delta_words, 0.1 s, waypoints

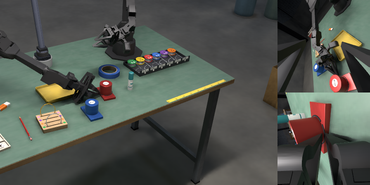R -109 1068 1658, 67 54 51, -43 84 -32, 5. L -132 863 1777, -80 24 -54, -19 77 61, 66. Camera 1089, 4 54 84, 100 -8 0

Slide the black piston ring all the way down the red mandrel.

R left 10 near 5 tipaway 1 open 5 L down 1 near 1 tipaway 1 close 1
